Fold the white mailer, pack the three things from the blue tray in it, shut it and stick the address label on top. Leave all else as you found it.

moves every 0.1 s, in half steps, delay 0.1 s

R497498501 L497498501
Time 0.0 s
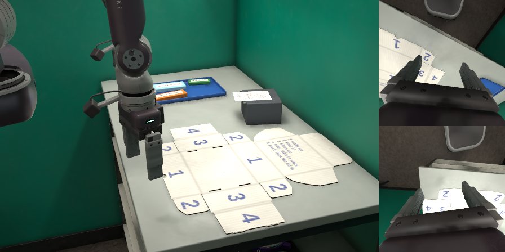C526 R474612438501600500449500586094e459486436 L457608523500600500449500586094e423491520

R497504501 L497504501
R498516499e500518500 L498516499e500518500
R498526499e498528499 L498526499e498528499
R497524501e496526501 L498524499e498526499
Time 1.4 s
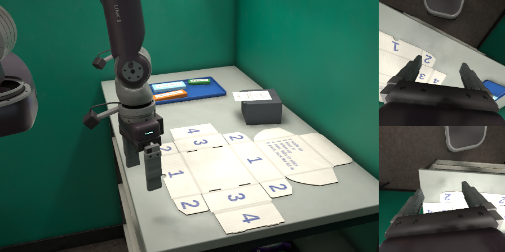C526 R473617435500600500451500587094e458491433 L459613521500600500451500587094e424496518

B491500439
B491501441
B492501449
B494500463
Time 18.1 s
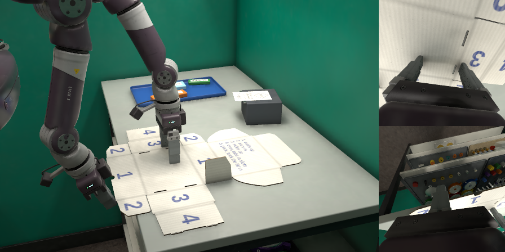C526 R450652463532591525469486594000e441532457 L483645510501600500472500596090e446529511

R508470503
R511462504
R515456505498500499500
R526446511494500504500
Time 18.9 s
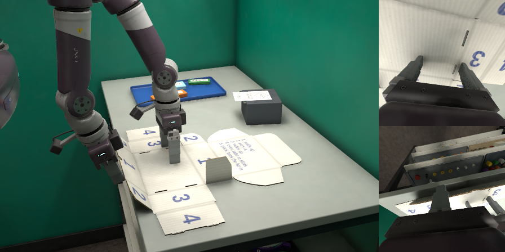C526 R457635465524595517471490595000e441511453 L483645510501600500471500596090e446530511

R578494526481500525500
R573508523483500524500
R564520516487500521500
R548526514492500512500
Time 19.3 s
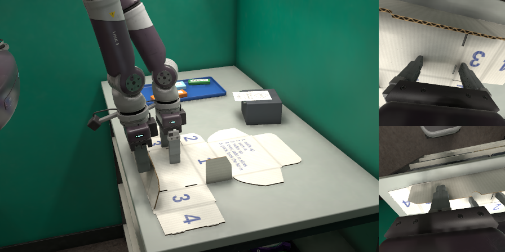C526 R472633469506600504472498596000e448511454 L483645510501600500471500596090e446529510

R530526510496500505500
R521524507
R519528506
R519530506
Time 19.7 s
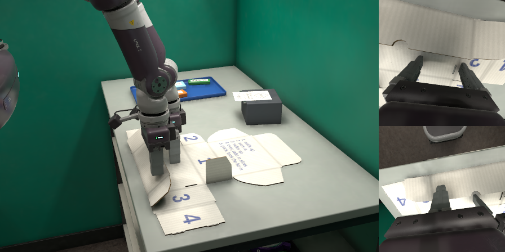C526 R478637471499600499472501596000e452518456 L483645510501600500471500596090e446530511

R517530506
R517528506
hold
hold
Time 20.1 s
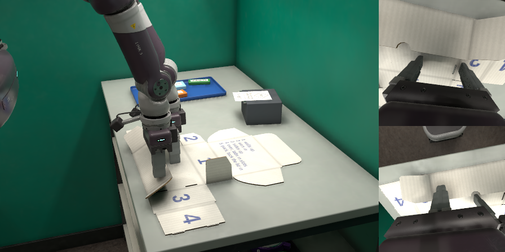C526 R479638471500600499472501596000e453519456 L483645510501600500471500596090e446530511

hold
hold
hold
R508512503
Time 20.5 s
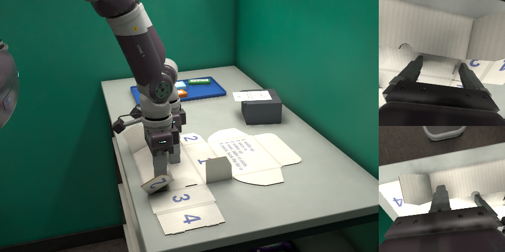C526 R479640472500600499472500596000e454521456 L483645510501600500471500596090e446530511

hold
hold
R506504502
R498492499
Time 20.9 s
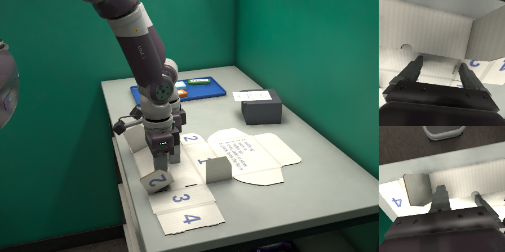C526 R480640472500600500472500596000e454521456 L483645510501600500471500596090e446530511

R490476499
R471462492
R454456486
R437464479
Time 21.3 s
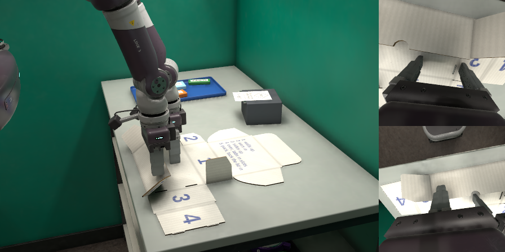C526 R477635471500600500472500596000e451515455 L483645510501600500471500596090e446529511

R429478474
R428506457
R439534443
R465552442
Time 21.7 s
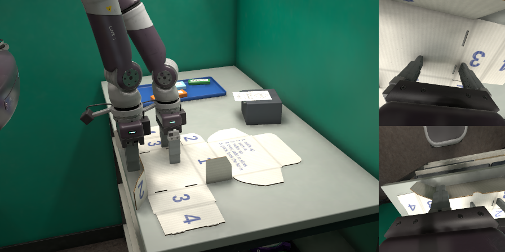C526 R462631465501600500472500596000e445508453 L483645510501600500471500596090e446530510

R490554450
R508542465
R517526480
R513512492
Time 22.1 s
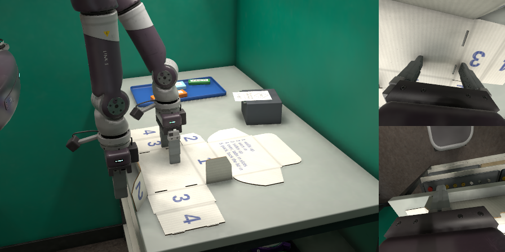C526 R458642454500600500472500596000e450515450 L483645510501600500471500596090e446529511

hold
hold
R504500501
R504500499
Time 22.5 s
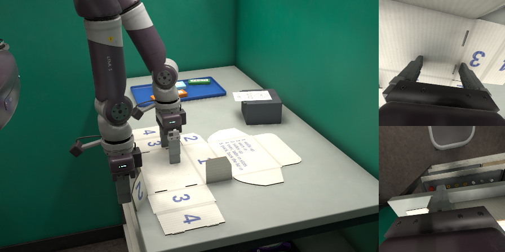C526 R460643453500600500472500596000e451517449 L483645510501600500471500596090e446529510

R515500492
R528500486
R541500480
R549502481
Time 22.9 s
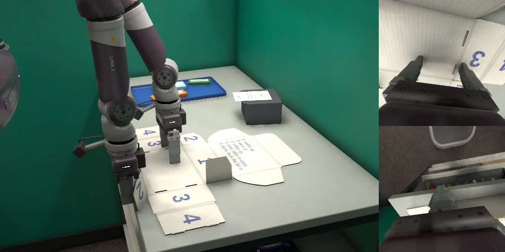C526 R463643451501600500472500596000e452517447 L483645510501600500471500596090e446529510

R553500486
R554500497500498500500
R554500516
R555502538
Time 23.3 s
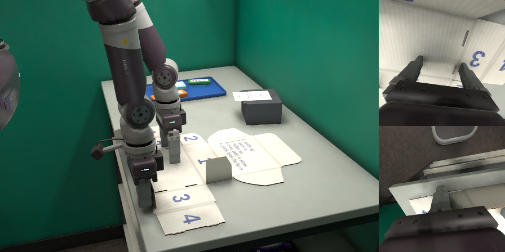C526 R473643448500600500471500596000e457518443 L483645510501600500471500596090e446529511

R552502560
R546500577
R523500588
R493502589
